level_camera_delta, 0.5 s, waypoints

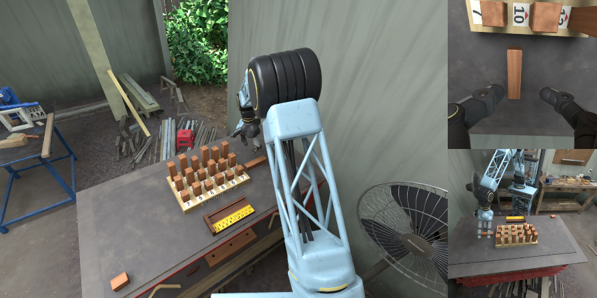R 135 664 794, 13 99 9, -52 -1 85, 49, tips 0 -37 176, 30 121 160, 0 35 178, -30 125 157. Base. Camera 822, 0 65 76, 100 0 0

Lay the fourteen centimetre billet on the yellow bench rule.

R521570493511500481501t500500500i500505495m500500500r500500500 B500500500
